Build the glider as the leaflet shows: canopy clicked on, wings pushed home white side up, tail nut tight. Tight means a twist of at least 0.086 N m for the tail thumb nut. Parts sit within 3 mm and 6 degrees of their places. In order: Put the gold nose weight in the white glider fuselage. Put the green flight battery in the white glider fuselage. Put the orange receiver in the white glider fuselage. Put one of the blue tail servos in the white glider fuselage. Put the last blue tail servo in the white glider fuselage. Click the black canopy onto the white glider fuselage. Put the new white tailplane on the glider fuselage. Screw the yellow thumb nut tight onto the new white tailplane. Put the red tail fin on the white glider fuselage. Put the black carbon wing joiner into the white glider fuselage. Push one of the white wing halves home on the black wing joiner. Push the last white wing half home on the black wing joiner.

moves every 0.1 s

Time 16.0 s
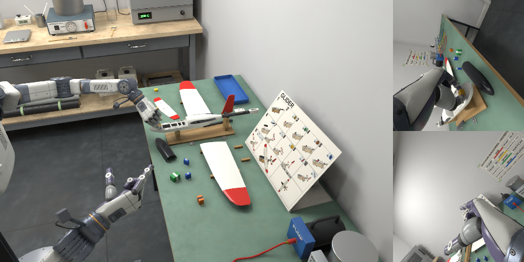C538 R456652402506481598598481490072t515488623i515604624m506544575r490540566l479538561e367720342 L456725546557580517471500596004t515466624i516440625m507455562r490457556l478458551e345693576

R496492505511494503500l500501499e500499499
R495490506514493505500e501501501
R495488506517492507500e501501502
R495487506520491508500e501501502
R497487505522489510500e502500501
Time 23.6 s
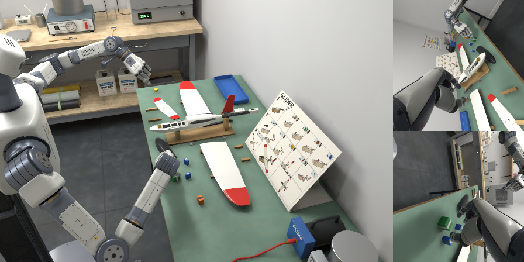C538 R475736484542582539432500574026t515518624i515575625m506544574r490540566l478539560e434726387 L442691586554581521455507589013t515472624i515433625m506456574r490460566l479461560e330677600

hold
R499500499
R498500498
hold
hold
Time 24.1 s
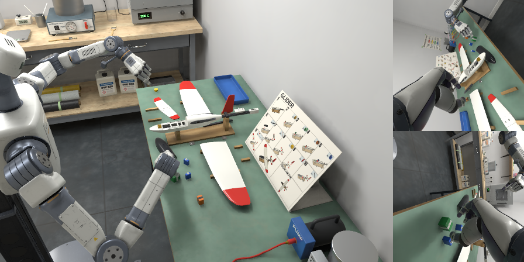C538 R475736484542582539432500574026t515518624i515575625m506544574r490540566l478539560e434726386 L442691586554581521455507589013t515472624i515433625m506456574r490460566l479461560e331677600

hold
hold
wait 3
R500504501
R500508501
R501512502
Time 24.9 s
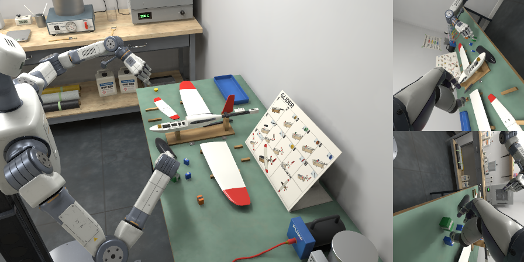C538 R475738484542582539432500574026t515518624i515575625m506544574r490540566l478539560e433726386 L442691586554581521455507589013t515472624i515433625m506456574r490460566l479461560e331677600

R502513502499501500500
R501512501
R500509500500500500500t500506500i499496500
R500505500
R501503501i500496500
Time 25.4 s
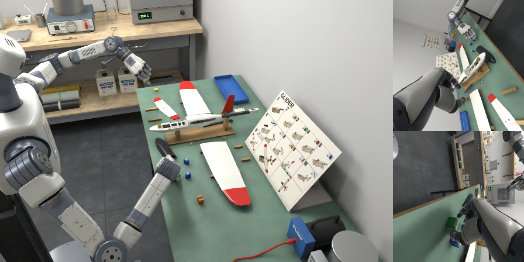C538 R476743484543582538433501574021t515522624i515572625m506544574r490540566l478539560e432727387 L442691586554581521455507589013t515472624i515433625m506456574r490460566l479461560e331677600

Rt500504500i500496500
Rt500503500i500496500
Rt500503500i500496500
Rt500504500i500496500
Rt500504500i500496500
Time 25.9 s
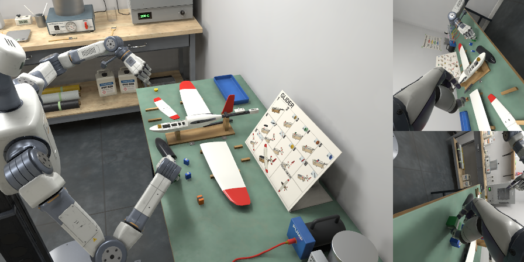C538 R476743485543582538433501574013t515528624i515567625m506544574r490540566l478539560e432727387 L442691586554581521455507589013t515472624i515433625m506456574r490460566l479461560e331677600

Rt500504500i500495500
Rt500502499i500497499
Rt500507498i501493498m500500498r500500498l501500498
Rt501512497i502489497m500500497r500500497
R500499500t501513497i502489497m500500497r500500497l501500497
R500492500i502488497m500500497r500500497
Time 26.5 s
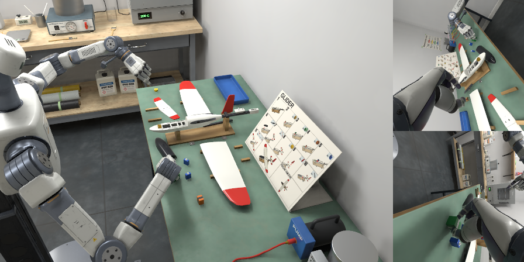C538 R476743485542582538433501574010t515529624i516565625m506544571r490540563l479539557e432727387 L442691586554581521455507589013t515472624i515433625m506456574r490460566l479461560e331677600

R500486500m500500497r500500497l501500497
R500483500m500500497r500500497
R500483500m500500497r500500497l500500498
R500489500m500500497r500501497l500500498
hold
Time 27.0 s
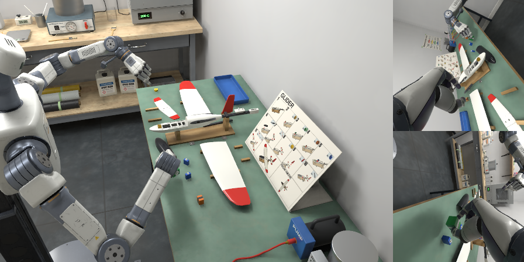C538 R476736485543582538433501574010t515529624i516565625m506544566r490540558l479539553e434725387 L442691586554581521455507589013t515472624i515433625m506456574r490460566l479461560e331677600

Rm500500497r500501498l500501498
hold
hold
R500493502m500501498r499501499l500501499
R499486507500502501500
R496478519501504502500
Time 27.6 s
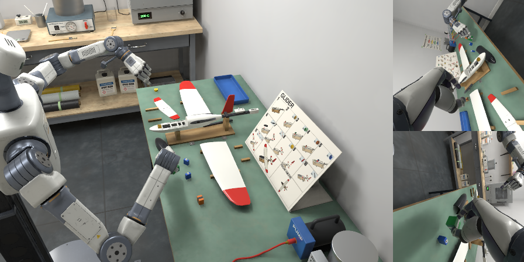C538 R476733486543582538433500575011t515529624i516565625m506545563r490541557l478541551e436725389 L442691586554581521455507589013t515472624i515433625m506456574r490460566l479461560e331677600

R494475531501507504500t502512497r500502499l500501499
R493475540502509505500
R492479545502510505500e509501544
R492483547502510505500
R491485548503511505500
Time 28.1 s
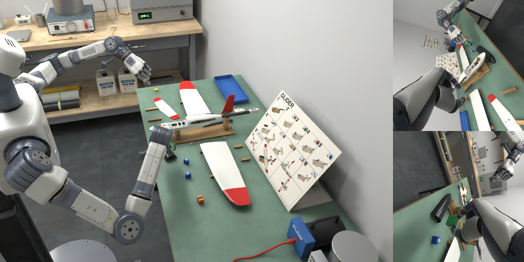C538 R472722506541585533446493584011t516529624i516565625m506545562r490543556l478542551e441724409 L442691586554581521455507589013t515472624i515433625m506456574r490460566l479461560e331677600

R491487550504511505500
R491489550504511505500
R491492550504511505500e504491535
R490494550504512505500e511482526
R491497548505512504500e512480523
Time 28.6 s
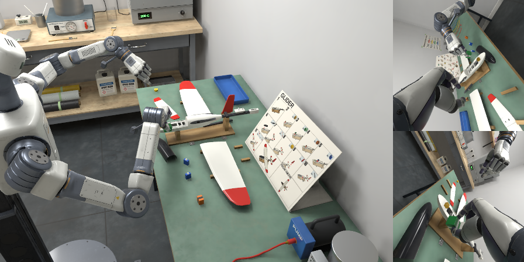C538 R466716536539587530469482593011t516529624i516565625m506545562r490543556l478542551e444719429 L442691586554581521455507589013t515472624i515433625m506456574r490460566l479461560e331677600

R492500544505510504500e503488526
R495504532504507503500
R497506519502504501500
R499505508501502500500
hold
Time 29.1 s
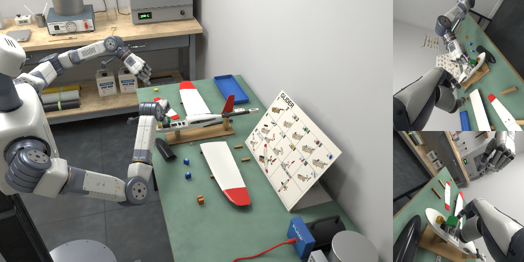C538 R464718548539587530478477595011t516529624i516565625m506545562r490543556l478542551e443717439 L442691586554581521455507589013t515472624i515433625m506456574r490460566l479461560e331677600

R500500499501500500500
hold
hold
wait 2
R501504499499499500500
R502508498498497499500
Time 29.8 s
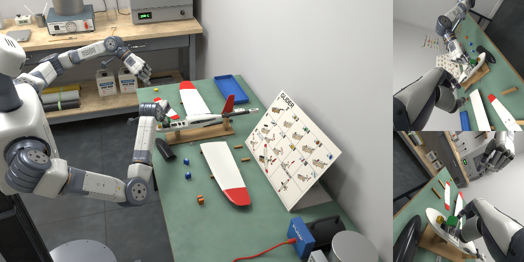C538 R464718548539587531478477595011t516529624i516565625m506545562r490543556l478542551e443717438 L442691586554581521455507589013t515472624i515433625m506456574r490460566l479461560e331677600

R502509498
R501507498
R501505499
R502502499
R501501499498500498500
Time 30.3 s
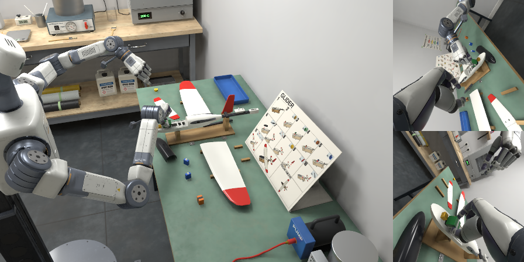C538 R465722547539587530475478594011t516529624i516565625m506545562r490543556l478542551e443718437 L442691586554581521455507589013t515472624i515433625m506456574r490460566l479461560e331677600

R499501500496500496500
R498502502495500494500
R498502502495500493500
R498501501495500493500
R498501501495500494500
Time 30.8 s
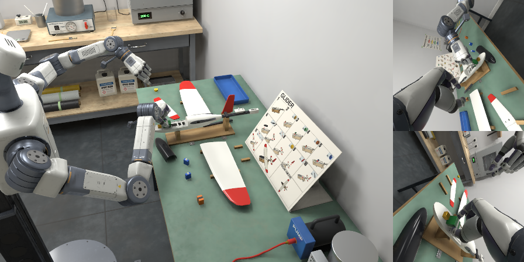C538 R465722547548585523473489596011t516529624i516565625m506545562r490543556l478542551e444716439 L442691586554581521455507589013t515472624i515433625m506456574r490460566l479461560e331677600

R498502502495500494500
R498503502495500494500
R498503501496500495500
R498504501497500497500
R499505501
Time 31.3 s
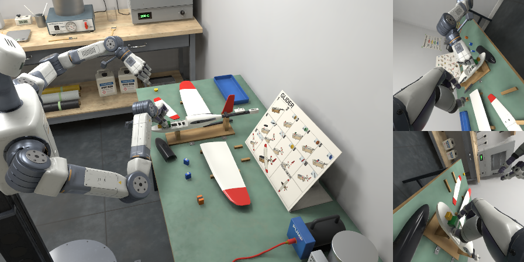C538 R464724548556581517473499596011t516529624i516565625m506545562r490543556l478542551e444714442 L442691586554581521455507589013t515472624i515433625m506456574r490460566l479461560e331677600

R499504501
hold
hold
R500500500
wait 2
Rt500506498i501494498
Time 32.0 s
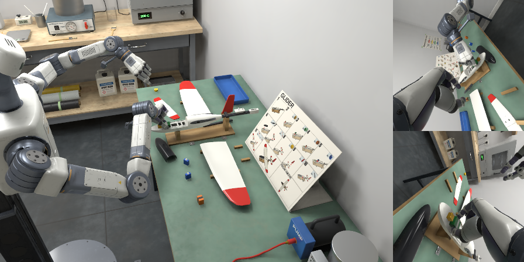C538 R464725548556581516473499596011t516529624i516565625m506545562r490543556l478542551e444714442 L442691586554581521455507589013t515472624i515433625m506456574r490460566l479461560e331677600

Rt500499500i500499500
Rt500498500i500502500
Rt500496500i500504500
Rt500494500i500506500m500499503r500499502l500499501
Rt499494500m500499507r500497504l501497503
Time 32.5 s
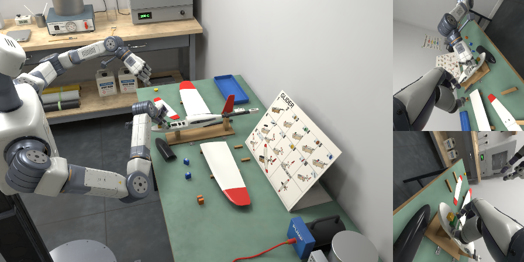C538 R464725548556581516473499596017t516525624i516570625m506545563r490543556l478542551e444714442 L442691586554581521455507589013t515472624i515433625m506456574r490460566l479461560e331677600

Rt499497500i499502500m500498507r500499505l500499504
Rm500499507r500499503l500499503
Rm500500505r500501504l501499506
hold
R499496500r500501503
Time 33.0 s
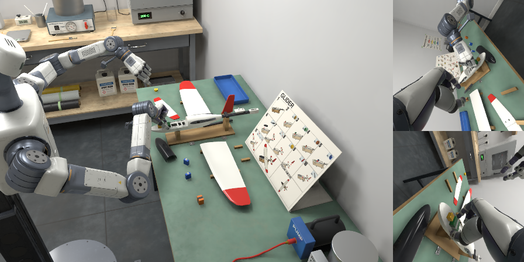C538 R464725548556581517473499596021t515522624i515572625m506543573r490542563l479539558e444714442 L442691586554581521455507589013t515472624i515433625m506456574r490460566l479461560e331677600

R498488501500501500500m500500501r500500502
R501482495500505500500
R508482483500512500500r500499501
R515486471500517500500r500499501
R518492462499519500500
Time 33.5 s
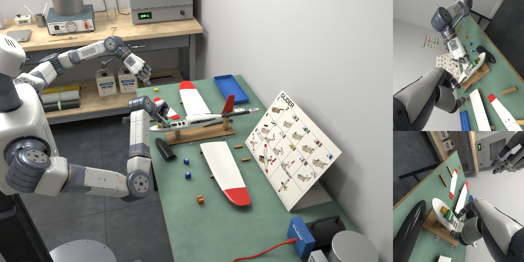C538 R466718543557581510484499599021t515522624i515572625m507543574r490541565l479539559e445713441 L442691586554581521455507589013t515472624i515433625m506456574r490460566l479461560e331677600

R519497458499519500500r500499501
R520500457499519500500
R520502456499520500500
R520504456500520500500
R520506455500520500500
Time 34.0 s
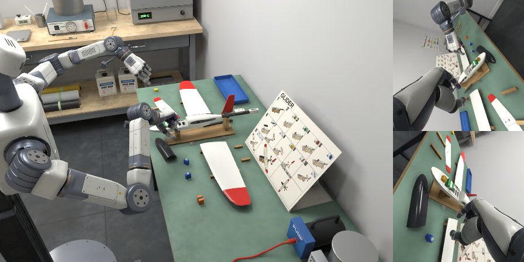C538 R476717520557582489520499598021t515522624i515572625m507543574r490540566l479539559e446717429 L442691586554581521455507589013t515472624i515433625m506456574r490460566l479461560e331677600

R520506455499519500500
R520506456499519500500
R520507456499520500500
R520509456499520500500
R519510456499520500500
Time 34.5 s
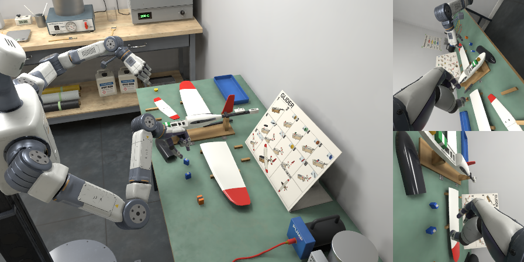C538 R488721493548582468556499583021t515522624i515572625m507543574r490540566l479539559e446720416 L442691586554581521455507589013t515472624i515433625m506456574r490460566l479461560e331677600

R519511457500519500500
R518512459500519500500
R519513459499520500500
R518515460499520500500
R516517462500519500500
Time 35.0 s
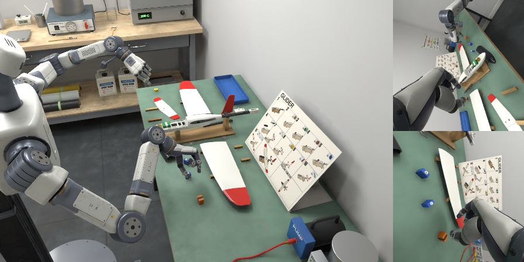C538 R497728470533582453582500557021t515522624i515572625m507543574r490540566l479539559e443722406 L442691586554581521455507589013t515472624i515433625m506456574r490460566l479461560e331677600

R514520465500518500500
R511518473500516500500e497501491
R507514483499511500500e498500495
R504508492499506500500
R501504498
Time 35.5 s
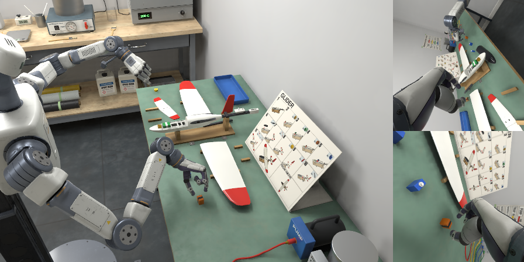C538 R502736457521582446593500536021t515522624i515572625m507543574r490540566l479539559e441724402 L442691586554581521455507589013t515472624i515433625m506456574r490460566l479461560e331677600

R500501500500501500500
hold
hold
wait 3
R500504499
R501508498
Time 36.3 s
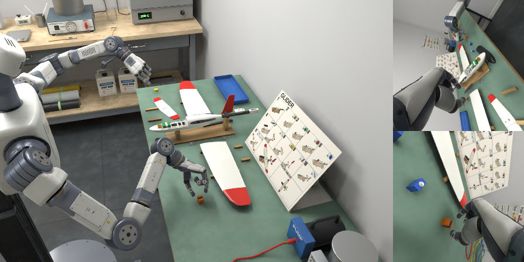C538 R502737457520582446594500535021t515522624i515572625m507543574r490540566l479539559e441724402 L442691586554581521455507589013t515472624i515433625m506456574r490460566l479461560e330677600

R501512497
R501514497
R501512498
R501508499t500505500i500495500
R500505500
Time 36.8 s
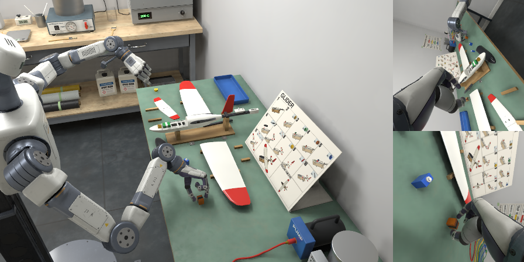C538 R502743456520582446594500535017t515524624i515570626m507543574r490540566l479539559e439726400 L442691586554581521455507589013t515472624i515433625m506456574r490460566l479461560e330677600

R500503499t500505500i500495500
Rt500504500i500495500
Rt500504500i500495500
R500500500t499504500i500494500
Rt500504500i501494500
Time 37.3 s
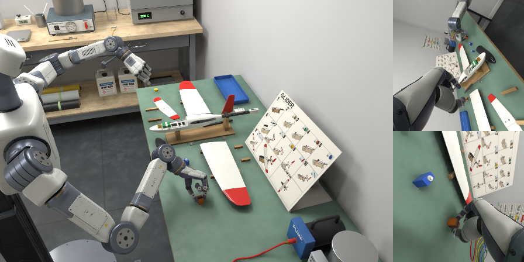C538 R502743455520582446594500535009t515530624i515563626m507543574r490540566l479539559e438726400 L442691586554581521455507589013t515472624i515433625m506456574r490460566l479461560e330677600

Rt500499500i500498500
Rt501505498i501495498r500500499
Rt501510497i501490496m500500497r500500497l500500498
Rt501514496i502488496l501500497
Rm500500497r500500497
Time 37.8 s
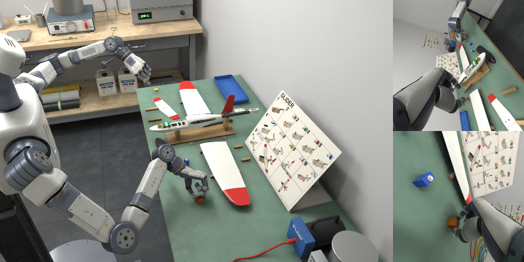C538 R502743455520582446594500535007t515530624i516561625m507543572r490540564l479539558e438726400 L442691586554581521455507589013t515472624i515433625m506456574r490460566l479461560e330677600

R500499500m500500497r500500497l501501497
R500493500m500500497r500500497
R500486500m500500497r500500497l500500498
R500482500m500500497r500500497l500500498
R500483500
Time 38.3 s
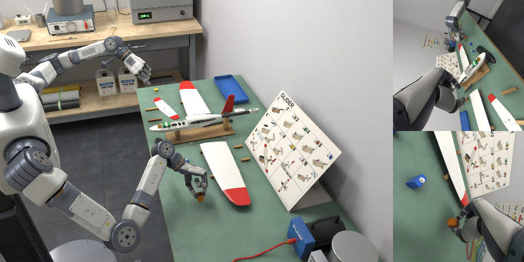C538 R502738455520582446594500535006t515531624i516561625m507544567r490540559l479539554e440725401 L442691586554581521455507589013t515472624i515433625m506456574r490460566l479461560e330677600

R500489500t502512497m500500497r500501498l500501498
hold
hold
Rm500501498r499501499l500501499
hold
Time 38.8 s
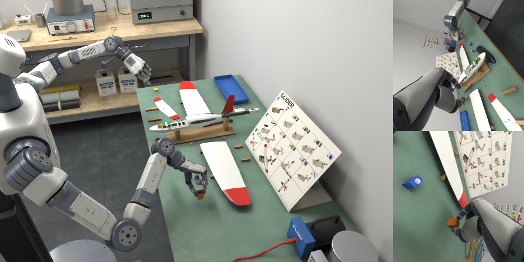C538 R502736455520582446594500535006t516531624i516561625m507544564r490541557l479541552e441724401 L442691586554581521455507589013t515472624i515433625m506456574r490460566l479461560e330677600

hold
R499497504501497500500m500501499r500501499l500501499
R497492509502494499500
R494486517502489498500
R491483525503485498500
